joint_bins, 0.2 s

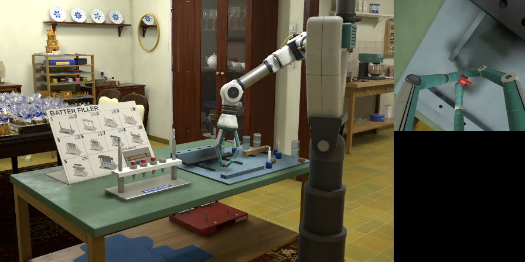R joints 90 65 -122 99 -89 50 -40, 452 -291 37, 6 16 -99, -31 -94 -17, 9, tips 0 -3 199, 13 7 199, -14 7 199. Torso joints 459. Base. Camera -200 1322 507, 42 -89 -19, -90 -43 0

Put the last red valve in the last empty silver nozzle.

128 129 129 128 128 129 128 0 128 128 128 128 128 128 128 128 128 128 128 128 128
